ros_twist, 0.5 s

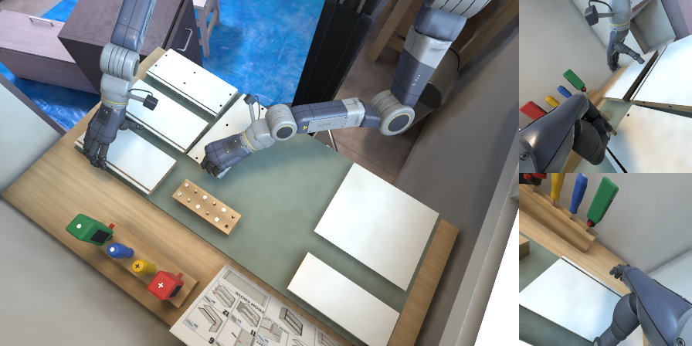R 635 -282 82, 4 5 -100, 100 0 4, 96, tips 15 -26 115, 21 121 114, 4 122 115, -12 122 112, -29 118 91. L 534 -62 69, 32 -22 -92, -76 52 -39, 0, tips 21 -44 80, 17 -47 124, 6 -43 74, -10 -40 66, -22 -38 60. Base. Camera 749 179 840, -33 -14 -93, -56 83 7

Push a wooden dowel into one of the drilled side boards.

right_twist: {linear: {x: 0.001, y: 0.000, z: -0.001}, angular: {x: 0.00, y: 0.00, z: 0.00}}
right_gripper: {position: 0.096}
right_thumb: {thumb_x: 0.000, thumb_y: 0.000, thumb_z: 0.000}
right_index: {index_x: 0.000, index_y: 0.000, index_z: 0.000}
right_middle: {middle_x: 0.000, middle_y: 0.000, middle_z: 0.000}
right_ring: {ring_x: 0.000, ring_y: 0.000, ring_z: 0.000}
right_little: {little_x: 0.000, little_y: 0.000, little_z: 0.000}
left_twist: {linear: {x: 0.002, y: -0.001, z: 0.092}, angular: {x: 0.00, y: 0.00, z: 0.00}}
left_gripper: {position: 0.000}
left_thumb: {thumb_x: 0.000, thumb_y: 0.000, thumb_z: 0.000}
left_index: {index_x: 0.001, index_y: 0.002, index_z: -0.001}
left_middle: {middle_x: 0.000, middle_y: 0.000, middle_z: 0.000}
left_ring: {ring_x: 0.000, ring_y: 0.000, ring_z: 0.000}
left_little: {little_x: 0.000, little_y: 0.000, little_z: 0.000}
cmd_vel: {linear: {x: 0.001, y: 0.000}, angular: {z: 0.000}}
